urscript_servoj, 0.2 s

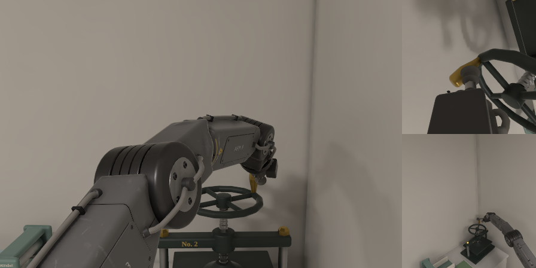R joints 16 58 -12 41 24 35 74, 811 -261 331, 72 -17 -67, -64 18 -75, 40. Torso joints 591. Camera -109 -180 630, 98 6 -20, 6 -100 -1
servoj([0.2806, 1.0107, -0.2108, 0.7087, 0.4165, 0.6151, 1.2829])
rq_move(0)
set_torso([0.591])

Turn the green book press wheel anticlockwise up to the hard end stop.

servoj([0.2741, 1.0829, -0.1992, 0.6265, 0.4311, 0.5218, 1.2867])
